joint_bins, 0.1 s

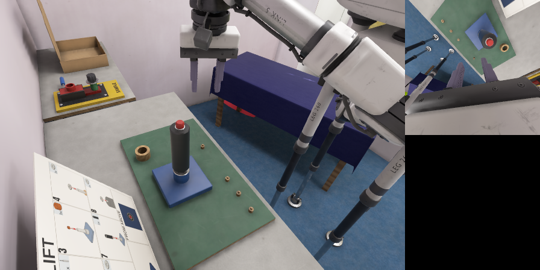R joints -30 117 66 89 61 111 49, 665 -175 342, 0 -1 -100, 87 -50 0, 40. Torso joints 581. Base. Camera 939 193 606, -44 -60 -67, -83 56 4

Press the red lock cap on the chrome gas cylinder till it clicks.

done
